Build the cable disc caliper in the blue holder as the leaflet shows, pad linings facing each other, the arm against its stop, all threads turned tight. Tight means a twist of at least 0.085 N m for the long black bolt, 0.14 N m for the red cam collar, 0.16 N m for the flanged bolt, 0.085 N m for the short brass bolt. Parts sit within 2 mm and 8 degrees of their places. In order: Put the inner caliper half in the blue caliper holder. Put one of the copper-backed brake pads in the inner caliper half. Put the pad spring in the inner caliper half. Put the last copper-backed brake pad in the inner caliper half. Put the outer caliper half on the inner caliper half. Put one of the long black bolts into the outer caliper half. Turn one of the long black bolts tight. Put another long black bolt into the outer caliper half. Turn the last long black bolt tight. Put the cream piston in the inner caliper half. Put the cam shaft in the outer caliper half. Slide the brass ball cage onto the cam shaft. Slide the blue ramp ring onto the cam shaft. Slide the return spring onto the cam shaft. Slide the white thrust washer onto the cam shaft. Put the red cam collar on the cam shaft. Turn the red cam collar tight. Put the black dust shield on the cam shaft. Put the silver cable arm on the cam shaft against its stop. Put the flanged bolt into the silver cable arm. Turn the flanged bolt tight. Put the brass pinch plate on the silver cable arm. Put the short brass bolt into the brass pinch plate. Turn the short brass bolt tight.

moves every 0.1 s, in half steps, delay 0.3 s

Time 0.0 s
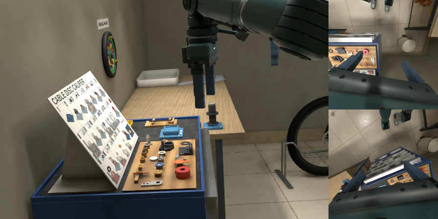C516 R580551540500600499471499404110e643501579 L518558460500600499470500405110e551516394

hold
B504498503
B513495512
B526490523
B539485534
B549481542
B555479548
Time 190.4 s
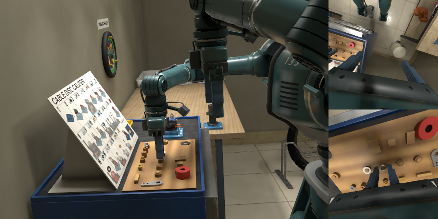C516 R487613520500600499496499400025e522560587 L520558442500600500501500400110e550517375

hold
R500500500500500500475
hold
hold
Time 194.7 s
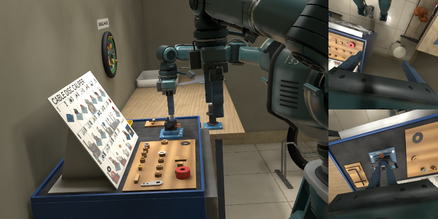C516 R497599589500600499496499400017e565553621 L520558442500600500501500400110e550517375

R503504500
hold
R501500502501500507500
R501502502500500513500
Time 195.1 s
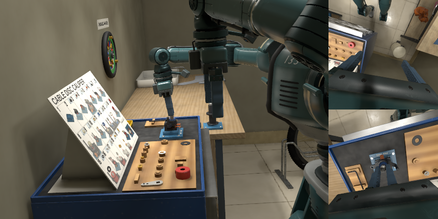C516 R496600589512599499496499400017e560554619 L520558442500600500501500400110e550517375

R500502500500500516500
R500500500500500516500
R500500500501500510500
R500500500
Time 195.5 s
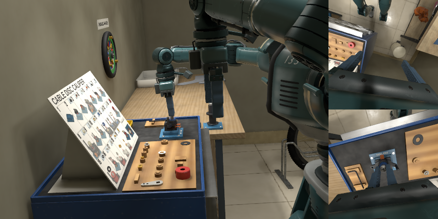C516 R497600589506600499496499400017e562554620 L520558442500600500501500400110e550517375

hold
hold
hold
hold
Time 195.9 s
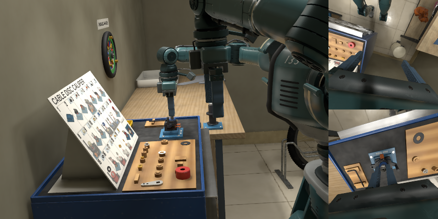C516 R497601589500600499496499400017e566554621 L520558442500600500501500400110e550517375

hold
R499504498500500487500
R499506498500500474500e459498488
R498508501499500480500
R498506501
R503504500
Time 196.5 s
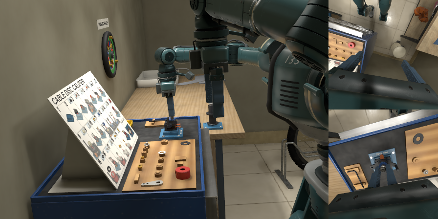C516 R497601589506600499496499400017e564554620 L521558442500600500501500400110e550517375

R503502500501500502500
R501502502501500507500
R500502500500500513500
R500500500501500517500
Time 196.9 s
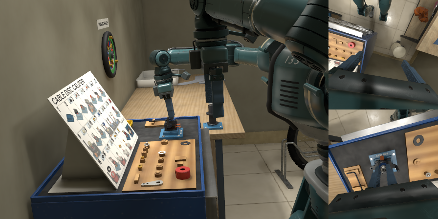C516 R497602589512599499496499400017e560553619 L521558442500600500501500400110e550517375

R500500500500500516500
R500500500501500510500
hold
hold
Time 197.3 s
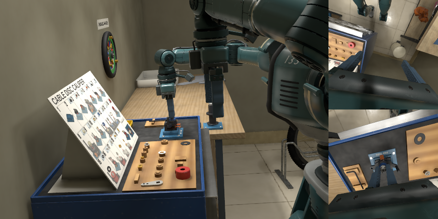C516 R497602589502600500496500400017e564553620 L520558442500600500501500400110e550517375

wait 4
R500504500
R500506500
R500508500
R500506500
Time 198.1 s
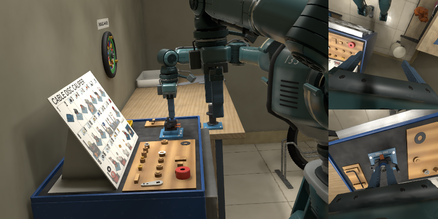C516 R497602589499600500496500400017e566553621 L520558442500600500501500400110e550517375

R500504500
hold
hold
hold
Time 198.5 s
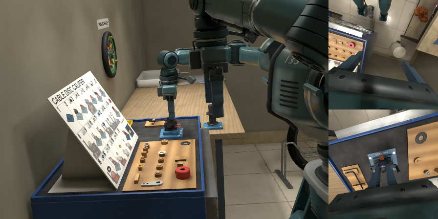C516 R497604589499600500496500400017e566554621 L520558442500600500501500400110e550517375

hold
R500500500500500500510
R500500500500500500507
hold
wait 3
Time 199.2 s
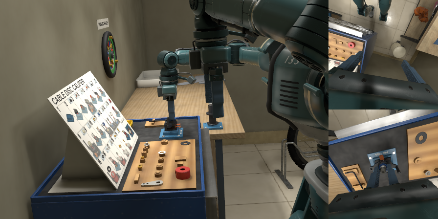C516 R497604589499600500496500400024e566554621 L520558442500600500501500400110e550517375

R500478500
R499458493
R494460461
R487476425
R480494397
R478506383499500498507e422498466
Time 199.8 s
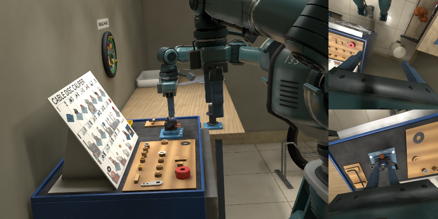C516 R497600589499600500496500400024e565553621 L520558442500600500501500400110e550517375

R479512375
R479510377
R480512379
R481512386
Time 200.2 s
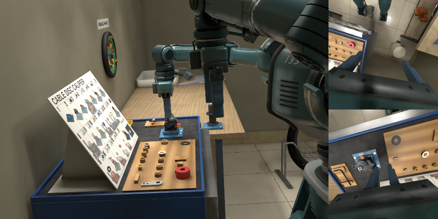C516 R493597568500600500496500400027e552553615 L520558442500600500501500400110e550517375

R485512403e439502442
R490514428e456502453
R492522460e478504477
R496534483e492512491
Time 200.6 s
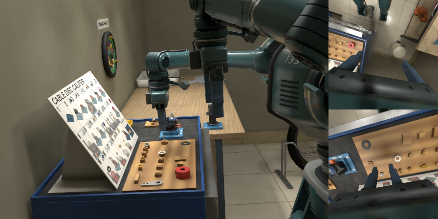C516 R489599543500600500496500400031e535554603 L520558442500600500501500400110e550517375

R499536496
R500538500
R501538502
R500534503
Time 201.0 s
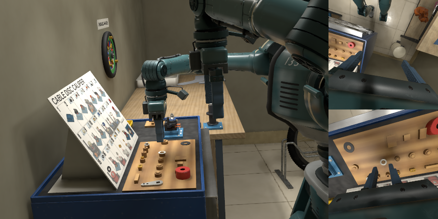C516 R488604532500600500496500400031e528556596 L520559442501600500501500400110e550517375

R501520502
hold
R500500500
hold
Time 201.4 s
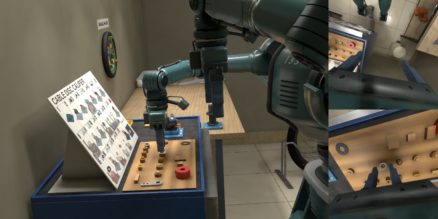C516 R488612532500600499496499400031e529559596 L520558442500600500501500400110e550517375

hold
R500504500501500502500
R500506500
R502508499
R500510497
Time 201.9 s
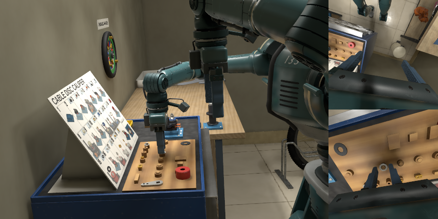C516 R488613532500600499496499400031e529559596 L520558442500600500501500400110e550517375

hold
hold
R500500503500500500469
hold
